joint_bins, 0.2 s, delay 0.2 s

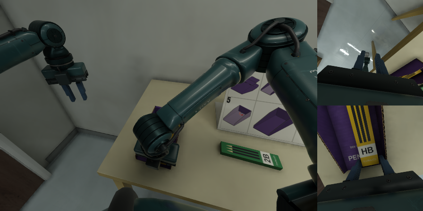R joints 107 18 -115 130 -99 76 -39, 321 -69 877, 22 -12 -97, -49 -87 0, 52. L joints 94 30 -81 72 90 -102 43, 558 185 999, 0 0 -100, 1 -100 0, 30. Torso joints 349. Base. Camera 112 -19 1287, 75 -17 -64, -22 -98 0

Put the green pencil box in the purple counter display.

136 131 135 130 140 131 123 115 128 128 128 128 128 128 128 68 128 128 128 128
